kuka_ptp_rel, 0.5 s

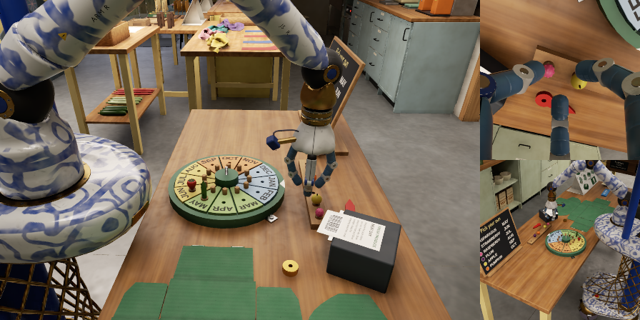R joints -20 45 11 90 -10 46 -60, 519 240 103, 0 0 -100, -9 100 0, 33, tips 0 -24 147, 22 12 146, -21 12 147. Torso joints 583. Base. Camera 565 -410 527, -26 83 -50, 96 29 0

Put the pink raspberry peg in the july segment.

PTP_REL {A1 0.62, A2 7.08, A3 -0.05, A4 -7.01, A5 -1.63, A6 -0.01, A7 -3.38}
GRIP(32.8)
